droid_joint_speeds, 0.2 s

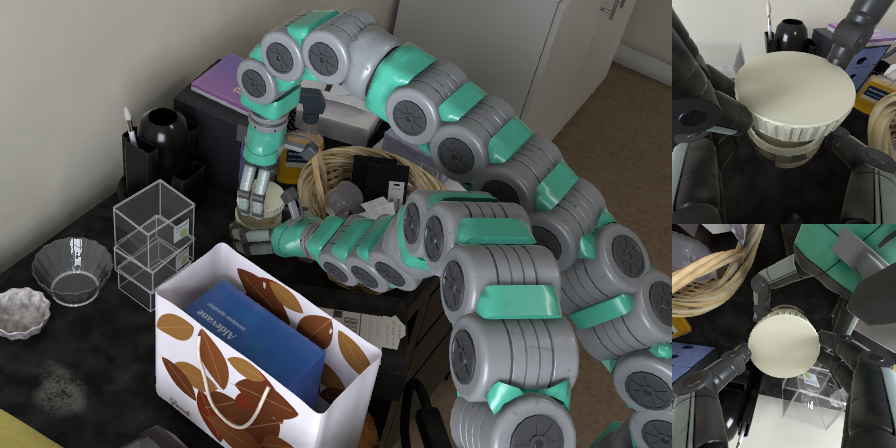R joints -7 19 0 6 -1 32 -111, 772 -131 234, 0 0 -100, -46 89 0, 69, tips 0 -44 145, 12 43 147, -12 42 147. L joints -33 14 -3 26 49 -11 66, 767 -127 171, 87 -9 -48, -10 -99 0, 70, tips 0 47 145, 12 -41 147, -12 -41 146. Camera 33 705 1244, 42 -60 -69, -74 -66 13

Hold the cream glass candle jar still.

[0.00, 0.00, 0.00, 0.00, 0.00, 0.00, 0.00, 0.57, 0.000, 0.000, 0.000, 0.000, 0.000, 0.000, 0.000, 0.000, 0.000, 0.00, 0.00, 0.00, 0.00, 0.00, 0.00, 0.00, 0.56, 0.000, 0.000, 0.000, 0.000, 0.000, 0.000, 0.000, 0.000, 0.000]
